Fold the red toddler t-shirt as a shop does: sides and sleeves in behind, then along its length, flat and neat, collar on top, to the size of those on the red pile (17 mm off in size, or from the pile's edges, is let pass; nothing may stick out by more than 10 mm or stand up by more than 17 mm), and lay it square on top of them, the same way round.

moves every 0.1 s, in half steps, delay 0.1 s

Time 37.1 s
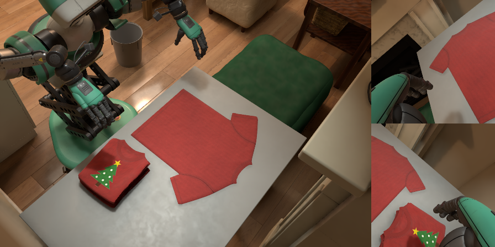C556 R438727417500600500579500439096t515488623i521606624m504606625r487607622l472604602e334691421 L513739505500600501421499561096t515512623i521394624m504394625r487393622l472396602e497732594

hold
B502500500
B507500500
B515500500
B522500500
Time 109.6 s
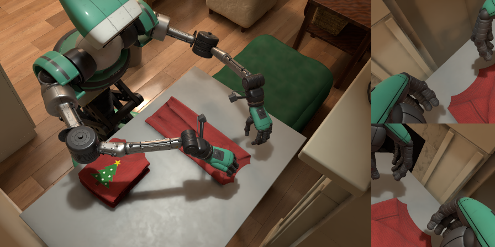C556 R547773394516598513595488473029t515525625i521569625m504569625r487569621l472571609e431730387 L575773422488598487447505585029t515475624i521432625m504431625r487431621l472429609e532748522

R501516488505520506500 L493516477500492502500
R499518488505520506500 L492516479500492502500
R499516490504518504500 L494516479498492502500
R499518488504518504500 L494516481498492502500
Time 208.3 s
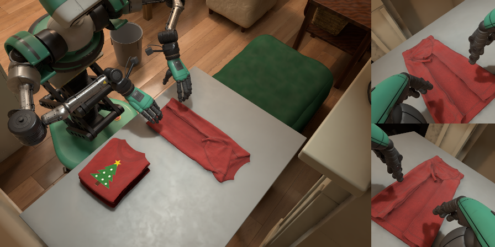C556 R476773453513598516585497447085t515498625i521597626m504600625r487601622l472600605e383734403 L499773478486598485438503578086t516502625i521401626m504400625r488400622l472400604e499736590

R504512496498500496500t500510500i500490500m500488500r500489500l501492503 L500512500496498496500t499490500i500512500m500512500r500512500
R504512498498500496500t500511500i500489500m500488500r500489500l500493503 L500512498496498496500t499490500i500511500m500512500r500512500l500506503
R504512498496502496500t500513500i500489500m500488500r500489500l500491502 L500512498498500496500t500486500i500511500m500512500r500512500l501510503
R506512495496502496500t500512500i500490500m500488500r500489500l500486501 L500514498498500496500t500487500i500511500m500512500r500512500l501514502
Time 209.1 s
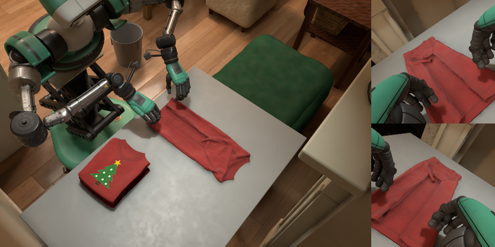C556 R478778451518598511584491446033t515523625i521570626m504572625r487573622l473575609e383737404 L499778478491598480437510577033t515477625i521428626m504428626r488429622l473424609e498739592

R502516498495502494500t500501500i500497500m500497500r500497500l500498500 L500518500495500494500t500499500i500504500m500504500l500502500
R502516500t500504500m500495500r500497500l500497500 L500518500t500497500i500505500r500503500l500504500
R500518500498500498500t500501500m500496500 L500516500498500498500t500502500i500501500m500502500l500502500
R500516498t501511497i500493498 L502516498t501486497i500507498m500503499
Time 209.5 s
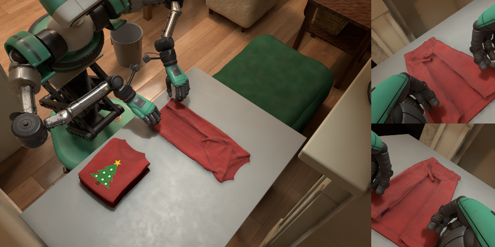C556 R479782451521597509583487446027t515525624i521567626m504568625r487568622l472570609e383740404 L499782477494597478437514577027t515474624i521433625m504432625r488432622l472430609e497740592

R500514498t502522493i500488496m500495498 L502514498t500499500i500501500m500502500
R500514500t500501500i500499500m500499500 L500512500t500494499i500504500m500503500
R500514500t499491503i500506502e502500500 L500512500t499506502i500497501m500500501
R500512500 L500512500
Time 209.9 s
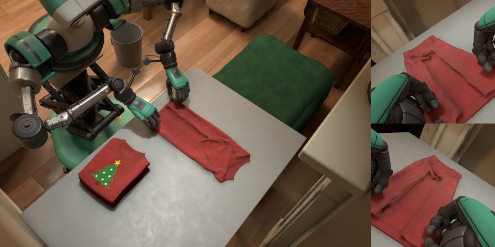C556 R479785451521597508583487446012t516536622i521561624m504566624r487567622l472569609e383741404 L499785477494597477437514577018t515468623i521436625m504434625r488433622l472430609e497741592

R500510500 L500512500t500505501m500499500
R500508500 L500508500
hold
hold
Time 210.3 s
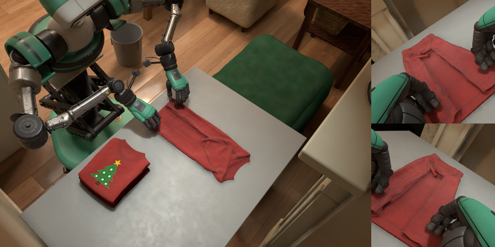C556 R479787450521597508583487446025t515527625i521567626m504566625r487567622l472569609e383741404 L500787477494597477437514577025t515473624i521433625m504433625r488433622l472430609e497742592

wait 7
R500502500 L500502500
R500504500 L498506500
R502506502 L498508498
R502506502 L498506498
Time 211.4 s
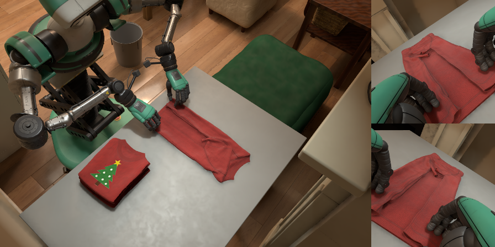C556 R479788450521597508583487446025t515527625i521567626m504567625r487567622l472569609e383741404 L499788477494597477437514577025t515473624i521433625m504433625r488433622l472430609e497742592

R502508502 L500506498
R500508500 L500506498
R500506500 L500508498
R500506500 L500508500
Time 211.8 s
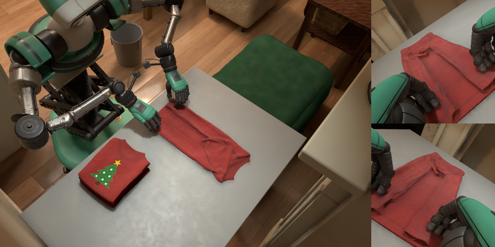C556 R480789451521597508583486446025t515527624i521567626m504567625r487567622l472569609e384742404 L499789476494597477437514577025t515473624i521433625m504433625r488433622l472430609e497743592

hold
R502508500
Rr500500499 Lt499501500
R500506500m499500501
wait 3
